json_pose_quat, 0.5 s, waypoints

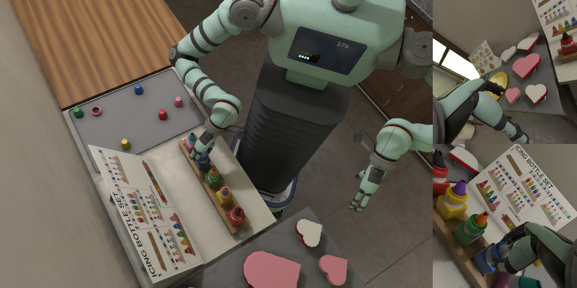R 356 -254 112, 0 2 -100, 85 -53 -1, 30, tips 12 19 104, 18 61 105, 3 62 105. L 374 210 245, 0 0 -100, -100 0 0, 81, tips 13 10 103, 18 -89 104, 3 -90 105. Base. Camera 800 -135 1137, -44 -8 -90, -31 95 7
{"right": {"position": [0.356, -0.254, 0.112], "rotation": [0.007, -0.874, -0.485, -0.004], "gripper": 0.030, "thumb": [0.012, 0.019, 0.104], "index": [0.018, 0.061, 0.105], "middle": [0.003, 0.062, 0.105]}, "left": {"position": [0.374, 0.210, 0.245], "rotation": [0.001, 0.708, -0.707, -0.001], "gripper": 0.081, "thumb": [0.013, 0.010, 0.103], "index": [0.018, -0.089, 0.104], "middle": [0.003, -0.090, 0.105]}, "base": [0.000, 0.000, 0.000]}

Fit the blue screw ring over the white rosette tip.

{"right": {"position": [0.357, -0.253, 0.111], "rotation": [0.001, -0.960, -0.280, 0.001], "gripper": 0.016, "thumb": [0.016, 0.047, 0.094], "index": [0.017, 0.041, 0.099], "middle": [0.004, 0.051, 0.102]}, "left": {"position": [0.374, 0.211, 0.244]}}
